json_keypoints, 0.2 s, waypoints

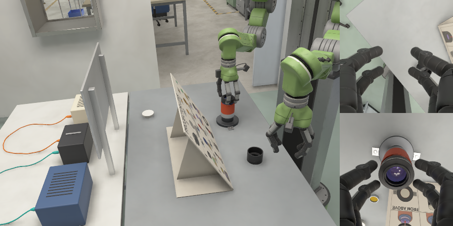R 355 -88 976, 0 0 -100, 38 93 0, 57, tips 18 -36 147, 18 36 147, -18 36 146, -18 -36 146. L 539 338 1052, -1 0 -100, 43 -90 0, 42, tips 18 29 147, 18 -29 147, -18 -29 146, -18 29 147. Base. Camera 1182 727 1625, -46 -72 -53, -81 58 -8
{"right": {"points": [354.9, -88.2, 1095.8, 340.8, -123.5, 975.7, 369.7, -52.5, 975.9], "thumb": [18.4, -36.2, 146.7], "index": [18.4, 36.4, 146.8], "middle": [-18.4, 35.8, 146.4], "ring": [-18.4, -35.9, 146.1]}, "left": {"points": [540.3, 338.8, 1171.7, 552.9, 310.3, 1051.8, 526.0, 366.2, 1051.7], "thumb": [18.5, 29.1, 146.6], "index": [18.4, -29.0, 146.8], "middle": [-18.4, -28.8, 146.3], "ring": [-18.4, 28.8, 146.7]}, "base": [0.0, 0.0, 0.000]}

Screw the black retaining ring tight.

{"right": {"points": [354.8, -88.1, 1095.3, 358.5, -126.0, 975.3, 351.3, -49.7, 975.4], "thumb": [18.9, -36.5, 146.7], "middle": [-18.4, 36.4, 146.4], "ring": [-18.4, -36.0, 146.1]}, "left": {"points": [540.2, 339.0, 1171.7, 552.7, 310.6, 1051.7, 525.9, 366.3, 1051.7], "thumb": [18.5, 29.0, 146.5], "index": [18.4, -29.4, 146.8], "middle": [-18.4, -28.7, 146.1], "ring": [-18.4, 28.5, 146.4]}, "base": [0.1, 0.1, 0.000]}
